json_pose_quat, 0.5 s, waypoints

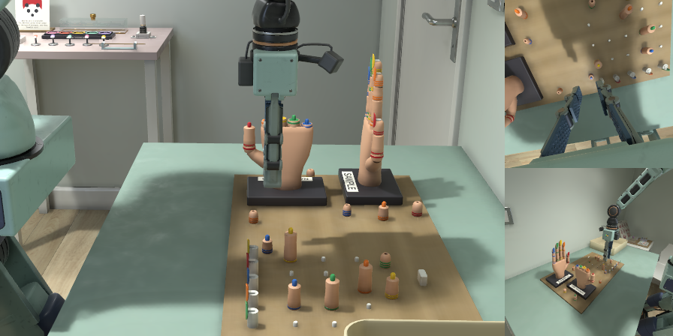R 413 109 146, -1 0 -100, 7 -100 0, 32. Base. Camera 456 -952 546, -6 93 -35, 100 7 0
{"arm": {"position": [0.413, 0.109, 0.146], "rotation": [0.002, -0.999, -0.036, 0.004], "gripper": 0.032}, "base": [0.000, 0.000, 0.000]}

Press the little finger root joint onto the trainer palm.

{"arm": {"position": [0.451, -0.057, 0.084], "rotation": [-0.002, -0.999, -0.036, 0.001]}}
